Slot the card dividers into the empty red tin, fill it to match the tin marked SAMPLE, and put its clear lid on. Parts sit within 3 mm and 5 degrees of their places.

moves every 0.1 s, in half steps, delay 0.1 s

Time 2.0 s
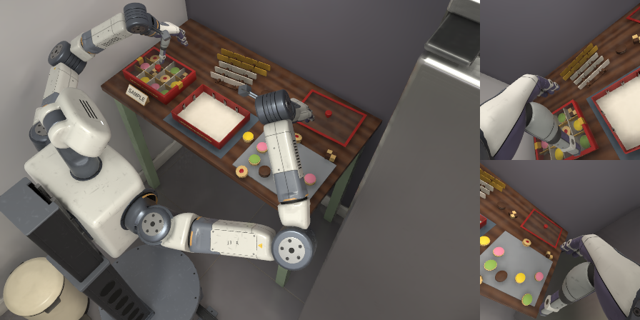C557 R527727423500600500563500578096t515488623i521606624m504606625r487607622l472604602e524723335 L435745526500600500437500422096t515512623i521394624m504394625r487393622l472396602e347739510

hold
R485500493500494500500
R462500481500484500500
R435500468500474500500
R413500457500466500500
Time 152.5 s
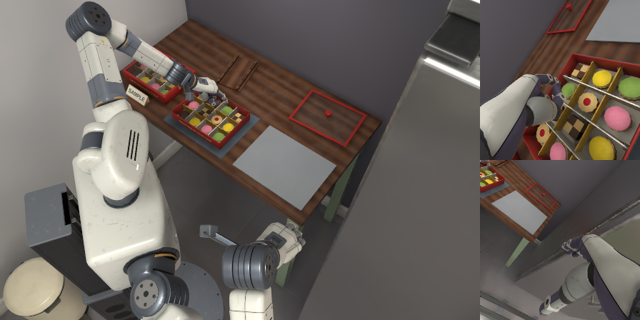C557 R509710325500600500559500581096t515488623i521606624m504606625r487607622l472604602e497709238 L464793505500600501406500465000t533422595i528390621m506460564r490462558l478462555e388684486

hold
hold
L500500500
Lt500502502i499500500
Lt499516516i496501501m500499501r500500501
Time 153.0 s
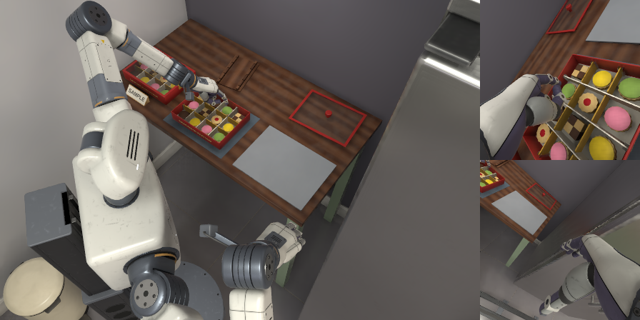C557 R509710326500600500559500581096t515488623i521606624m504606625r487607622l472604602e497709238 L464793505500600500406500465000t533422595i529390621m506460564r490462558l478462555e388684486

Lt494542529i491503502m500499505r500500502l500500501
Lt489567527i490504502m501498507r500500503l501500502
Lt487566514i492504502m501499506r500498506
Lt488550500i495502501m500498505l501499503
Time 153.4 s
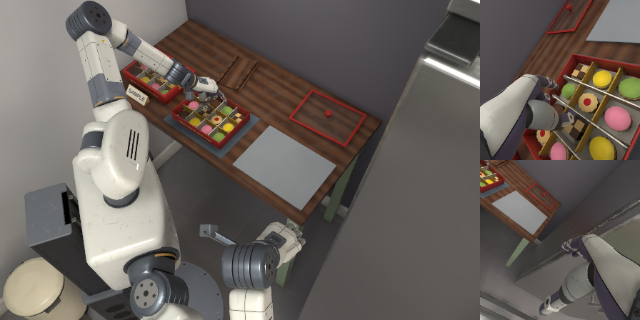C557 R509710326500600500559500581096t515488623i521606624m504606625r487607622l472604602e497709238 L464793505500600500406500465034t525475626i519393623m506459570r490462561l478462556e388684486

Lm500498504l500499503
hold
Lt498504499r500500501
hold
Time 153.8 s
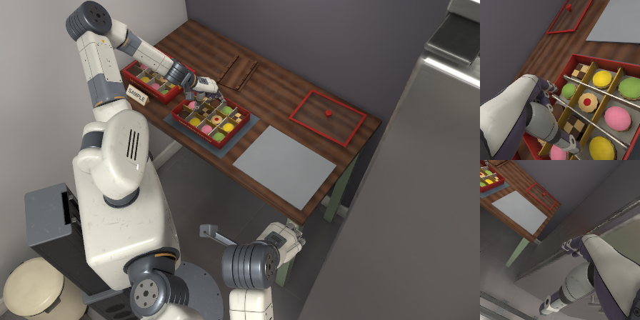C557 R509710326500600500559500581096t515488623i521606624m504606625r487607622l472604602e497709238 L464793505500600500406500465070t516511623i516396624m506456574r490460565l478461559e388684486

Le491508501
Le485514501
Le480516502
Le479520501
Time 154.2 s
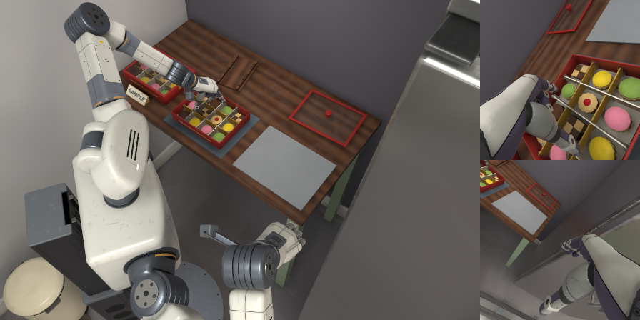C557 R509710326500600500559500581096t515488623i521606624m504606625r487607622l472604602e497709238 L464793505500600500406500465071t515512623i516396624m506456575r490460566l478461559e387685486

Le477522501
Lt500496501i499502501e477524501
L523498499t500486501i499512501
L558494498t500486501e512542521
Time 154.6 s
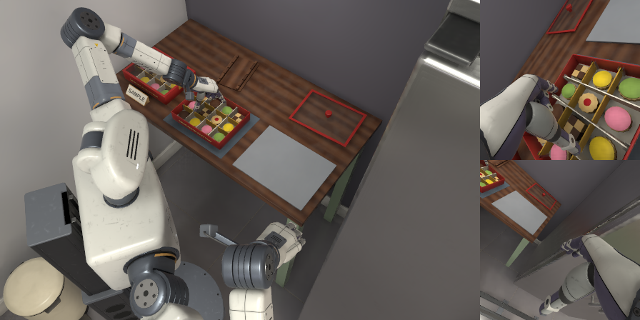C557 R509710326500600500559500581096t515488623i521606624m504606625r487607622l472604602e497709237 L464793505500600500406500465068t515510624i515398625m506456575r490460566l478461559e382690486

L594494497500498500500t500490500i500512500e522576535
L621498496t500491500i500511500
L632500497500496500500t500488500i500512500
L632500497t500489500i500511500
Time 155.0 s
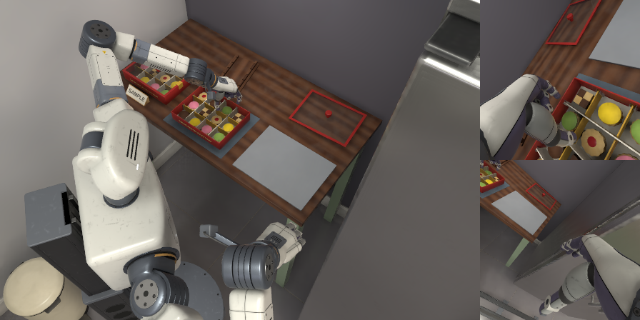C557 R509710326500600500559500581096t515488623i521606624m504606625r487607622l472604602e497709237 L485793504500600500407500464043t515494625i515415626m506456575r490460566l478461559e386705493

L632500497t500491500i500505500e590698507
L632500497502498501500t500498500i500504500e620664489
L641498494503496499500t500498500
L639502493t500501500i500501500
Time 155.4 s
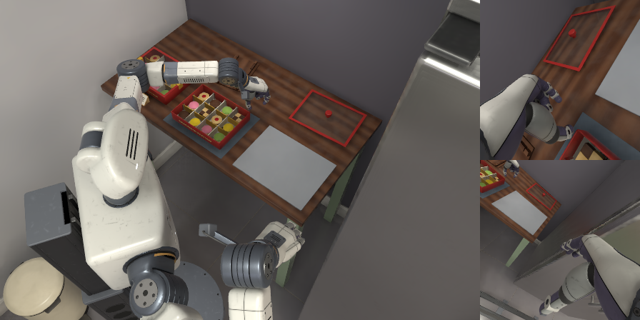C557 R508710326500600500559500581096t515488623i521606624m504606625r487607622l472604602e497709238 L513792503500600499407499463029t515484625i515424626m506456575r490460566l478461559e404745495

L637500493502498501500t500496499i501505499m500500498r500500499l501499499
L639500493502498501500t500499500i500501500m500500499r500499500l501500500
L637500495503496499500t500495499i500505499m500500499r500500499
L636502496t500499500i500499500m500500501r500500501l500500501
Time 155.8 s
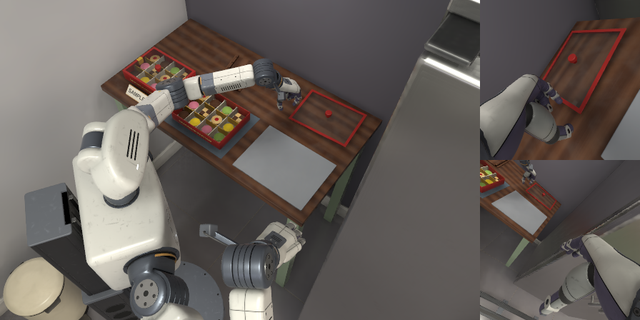C557 R509710326500600500559500581096t515488623i521606624m504606625r487607622l472604602e497709238 L542792502499600499408499461026t515482624i515426625m506456573r490460566l479461559e435758487

L627502498
L616502498503498499500
L603504500503496499500
L579518503
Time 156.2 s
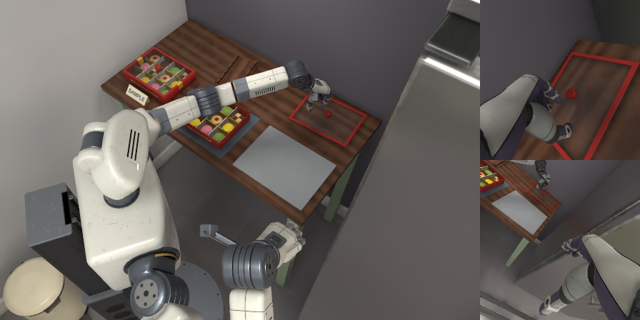C557 R509710326500600500559500581096t515488623i521606624m504606625r487607622l472604602e497709238 L568793500499600499408498460025t515481624i515426625m506456574r490460566l479461560e464754474

L556530504
L528524505
L508510507
hold
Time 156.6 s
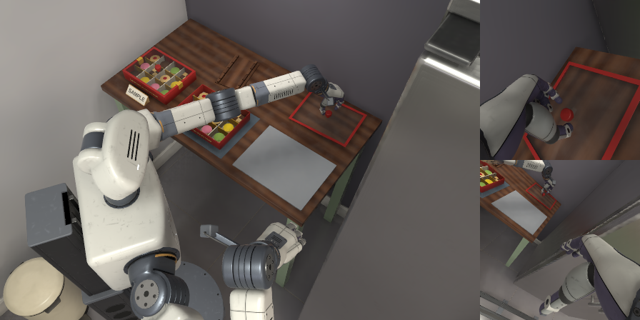C557 R509710326500600500559500581096t515488623i521606624m504606625r487607622l472604602e497709238 L579797499499600499409499459025t515481624i515426625m506456574r490460566l479461560e480744461

hold
L499500502
hold
L500506500t500495500i500504500
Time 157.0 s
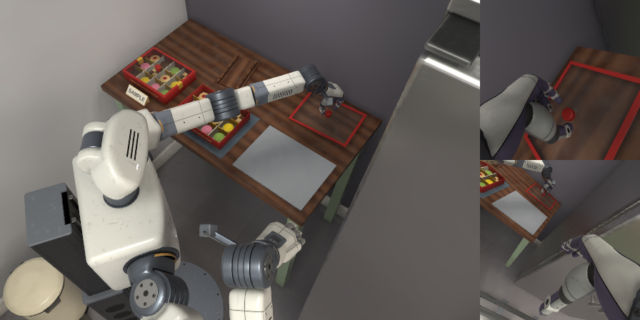C557 R509710326500600500559500581096t515488623i521606624m504606625r487607622l472604602e497709238 L578797500500600500409500459025t515481624i515426625m506456574r490460566l479461560e480744461

L499516502
L499522502t500495500i500504500
L500522500t500496500i500504500
L501518498t500496500
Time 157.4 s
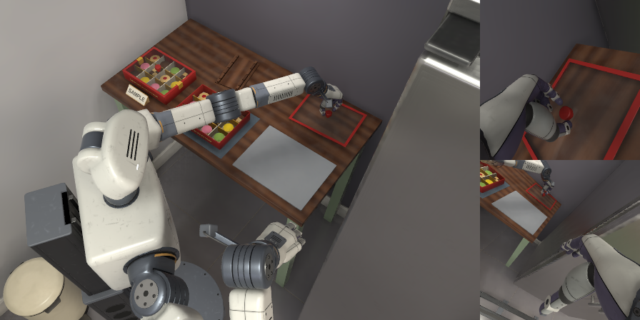C557 R509710326500600500559500581096t515488623i521606624m504606625r487607622l472604602e497709238 L578800500500600500409500459018t515476624i515430625m506456574r490460566l479461560e480745461

L500510500t500496500i500504500
L499504502t500496500i500504500
Lt500496500i500504500
L500500500t499500500i500499500
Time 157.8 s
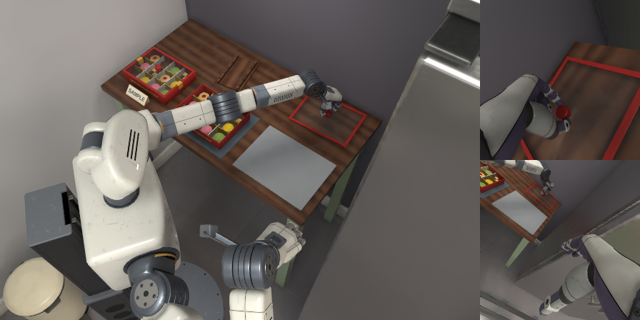C557 R509710326500600500559500581096t515488623i521606624m504606625r487607622l472604602e497709238 L578802500500600500409500459011t515472625i515434625m506456574r490460566l479461560e481745460

Lt500494498i500505498m500500499r500500499l500500499
L500498500t501488496i502512496m500500497r500500497l501500497
L500494500t501483495i502516495
L500476500m500500497r500500497l501499497
L496446501m500500497r500500497l501500497
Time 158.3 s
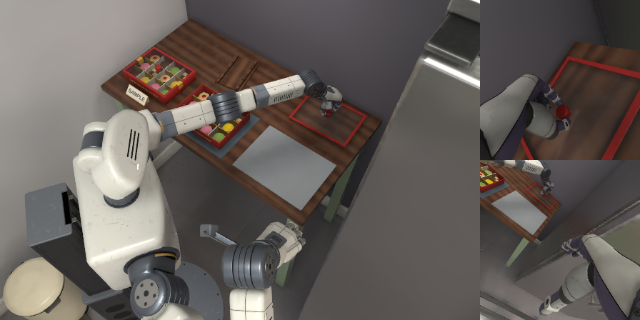C557 R509710326500600500559500581096t515488623i521606624m504606625r487607622l472604602e497709238 L578802500499600500409499459009t515470624i516435625m507456572r490460564l479461557e481745460

L481430500m500500497r500500497l500500498
L456436500m500500497r500500497l500500498e436524561
L437452500m500500497r500500497l500500498e420530564
L416468500498502499500e407536566
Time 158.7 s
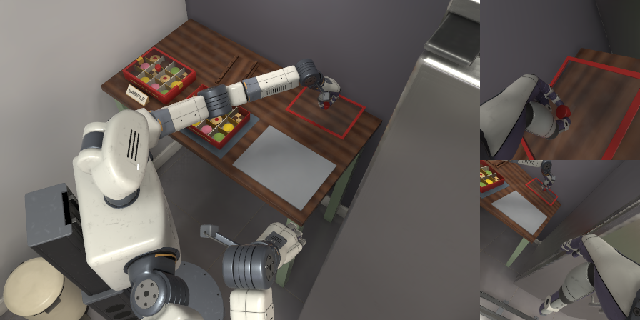C557 R509710326500600500559500581096t515488623i521606624m504606625r487607622l472604602e497709238 L572789500500600501409500459009t515470624i515436625m507456568r490460560l479460554e473748468

L397484500t502485495m500500497r500499498l500499498e392538565
L384494500500502500500
L382496499
L382498499497502501500m500499498r500499499l500499499
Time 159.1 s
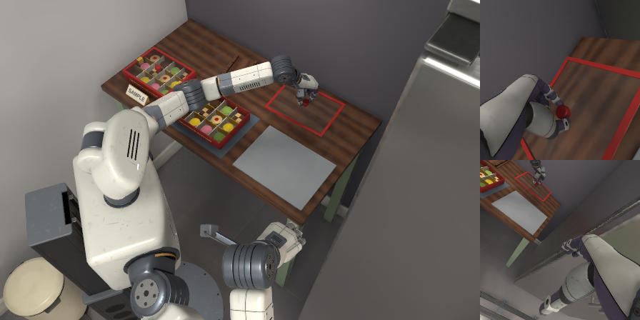C557 R509710326500600500559500581096t515488623i521606624m504606625r487607622l472604602e497709238 L551786500500600501409501460009t515470624i515435625m507456564r490459558l479460552e451755482

L384498500497502501500
L384500502
L384500502497502501500r499499499
L382498501497504501500
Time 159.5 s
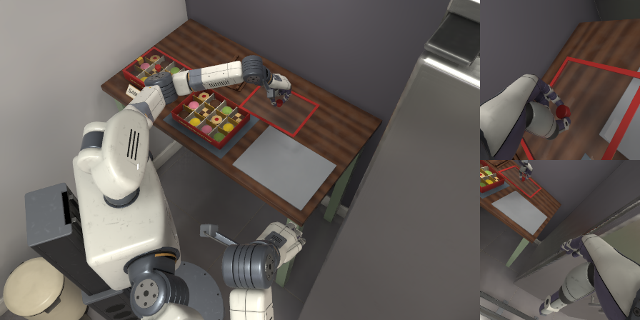C557 R509710326500600500559500581096t515488623i521606624m504606625r487607622l472604602e497709238 L530786500500600501408501460009t515470624i515435625m507455563r490459557l478459551e426756491

L382498501e368418524
L388498501500502500500
L392498500
L395498499498502499500
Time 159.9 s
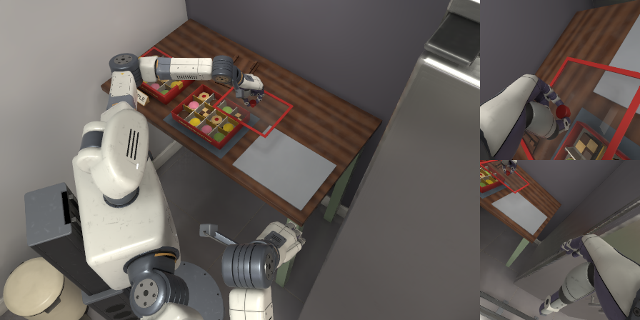C557 R509710326500600500559500581096t515488623i521606624m504606625r487607622l472604602e497709238 L502786501500600501407500462009t515470624i515435625m507455563r490458556l478459551e399740496

L393496498e440298476
L391496500500502500500
L384498502500502500500
L396506502
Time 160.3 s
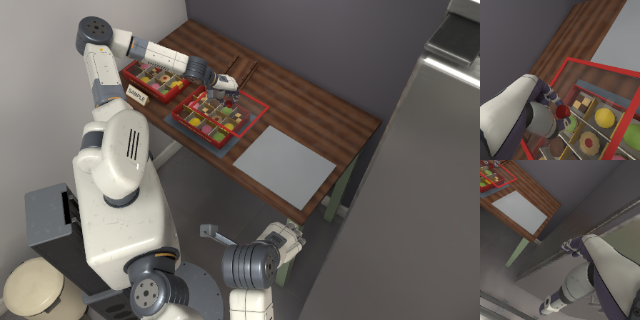C557 R509710326500600500559500581096t515488623i521606624m504606625r487607622l472604602e497709237 L480786500500600501407501464009t515470624i515435625m507455563r490458556l478459551e385701491

L420516501
L453518501
L481510500
L496502501499500502500
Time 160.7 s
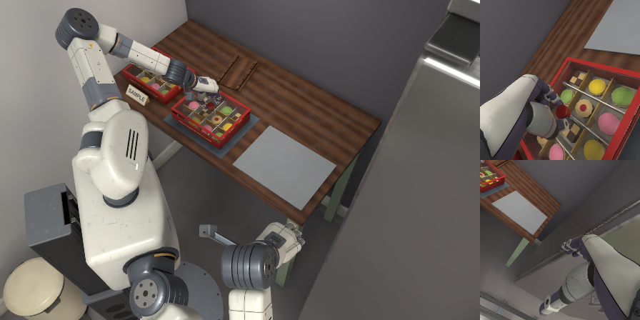C557 R509710326500600500559500581096t515488623i521606624m504606625r487607622l472604602e497709237 L465789501501600501407501464009t515470624i515435625m507455563r490458556l478459551e379689484

hold
hold
hold
L500502500
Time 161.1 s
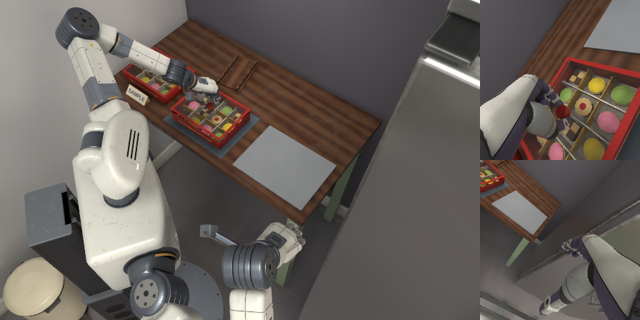C557 R509710326500600500559500581096t515488623i521606624m504606625r487607622l472604602e497709237 L465789501500600500407500464009t515470624i515435625m507455563r490458556l478459551e379688484

L500504500
L500504500
L500504500501502498500
hold
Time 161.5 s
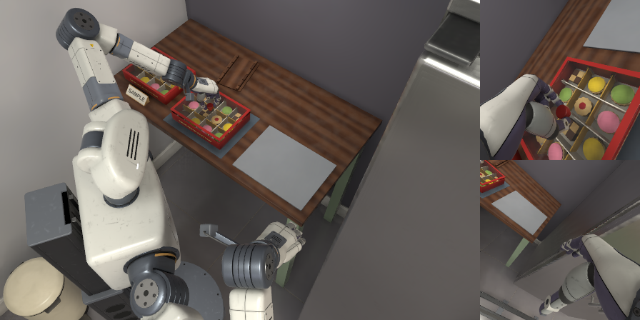C557 R509710326500600500559500581096t515488623i521606624m504606625r487607622l472604602e497709238 L465790501500600500407500464009t515470624i515435625m507455563r490458556l478459551e379689484

hold
hold
L498500499
L498502499498500499500
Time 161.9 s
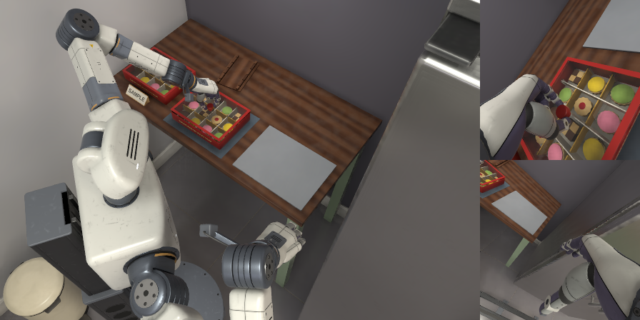C557 R509710326500600500559500581096t515488623i521606624m504606625r487607622l472604602e497709238 L465790501501600500406501465009t515470624i515435625m507455563r490458556l478459551e379689484

L500504500
L500506500
L500508500
L500508500
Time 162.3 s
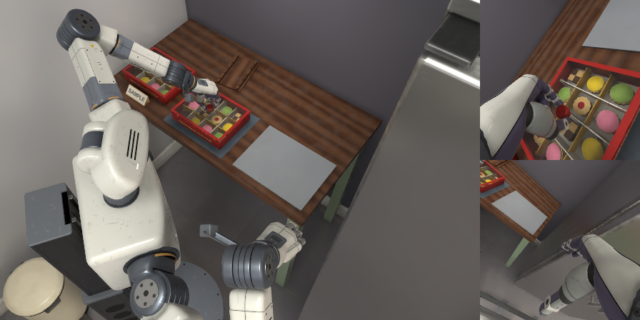C557 R509710326500600500559500581096t515488623i521606624m504606625r487607622l472604602e497709237 L464791501501600500406501465009t515470624i515435625m507455563r490458556l478459551e379690485

L500510500
L500510500
hold
Lt500485496r500499499
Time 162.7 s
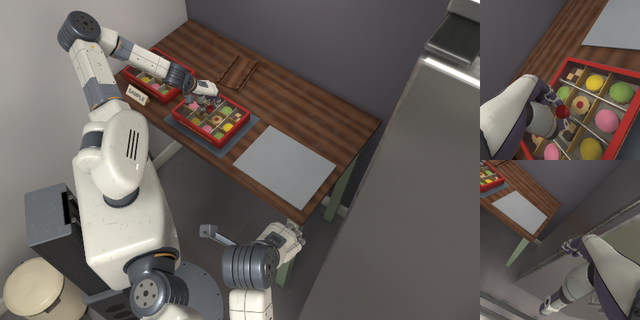C557 R509710326500600500559500581096t515488623i521606624m504606625r487607622l472604602e497709237 L465793501501600500406501465009t515470624i515435625m507455563r490458556l478459551e378692485

L498500499
hold
L499502502
hold
hold
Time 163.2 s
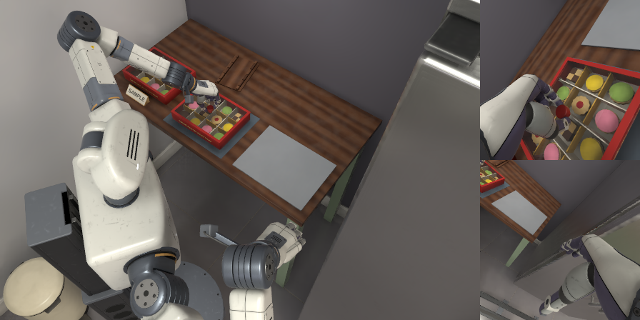C557 R509710326500600500559500581096t515488623i521606624m504606625r487607622l472604602e497709237 L464793501501600500406501465009t515470624i515435625m507455563r490457556l478459551e378692485

L500500500
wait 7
Lt501490497i502511497
Lt500497499i500503499
Lt500501500i500499500
Lt500503500i500497500
L500498500t500506500i500495500m500500501r500500501
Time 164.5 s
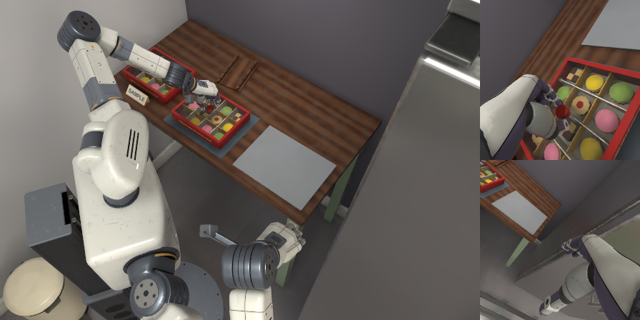C557 R509710326500600500559500581096t515488623i521606624m504606625r487607622l472604602e497709238 L464793501501600500406501465012t515471624i515433625m507455563r490457556l478459551e378692485

L500490500t500519500i500483500m500501505r500501502l501502503
L500468500t500515500i500487500m500502507r500502506l501502505
L497444495i500492500m500501507r500501504
L493426477m499500506
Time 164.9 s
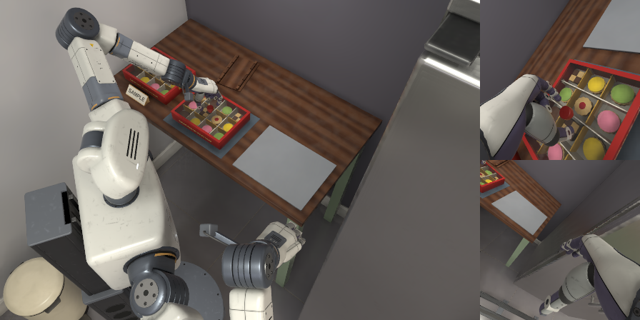C557 R509710326500600500559500581096t515488623i521606624m504606625r487607622l472604602e497709238 L464788501501600500406501465034t515487624i515419625m507457569r490459560l479461555e379688484

L488418460r500502503l500500502
L487434456r500502504
L488456460m500500501l500500502
L493480477r500500502l500500502
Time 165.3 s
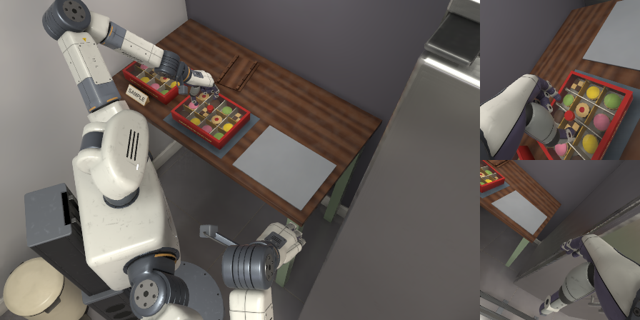C557 R509710325500600500559500581096t515488623i521606624m504606625r487607622l472604602e497709238 L462773493501600500406501465036t515489624i515418625m506456573r490461564l478461557e380670473

L496494492r500499501
Lr500499501l501500501
hold
hold
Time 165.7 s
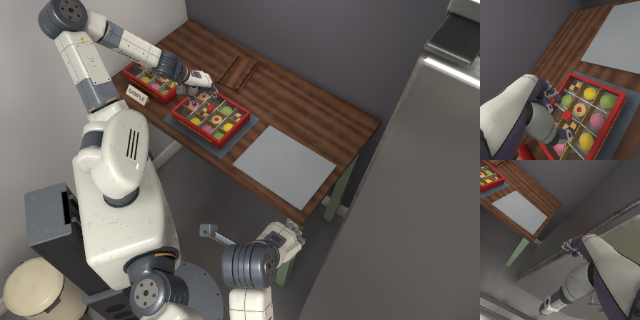C557 R509710326500600500559500581096t515488623i521606624m504606625r487607622l472604602e497709238 L461772491501600500406501465036t515489624i515418625m506457574r490460566l479461559e380667470

hold
hold
hold
hold
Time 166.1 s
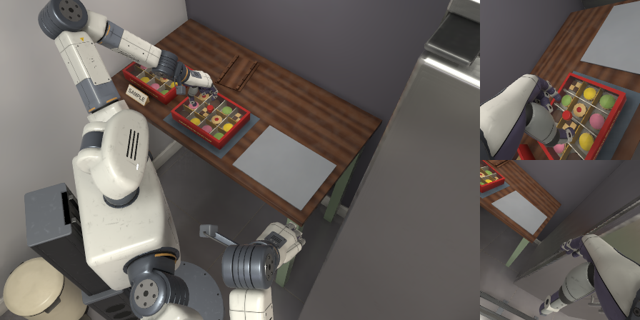C557 R509710326500600500559500581096t515488623i521606624m504606625r487607622l472604602e497709237 L461772491501600500406501465036t515489624i515418625m506457574r490460566l479461559e380667470

hold
hold
hold
hold
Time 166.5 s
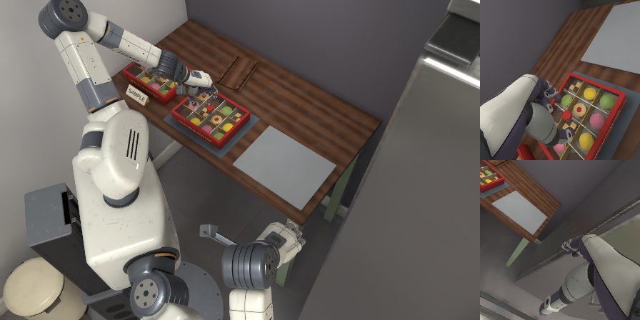C557 R509710326500600500559500581096t515488623i521606624m504606625r487607622l472604602e497709237 L461772491501600500406501465036t515489624i515418625m506457574r490460566l479461559e380667470

done
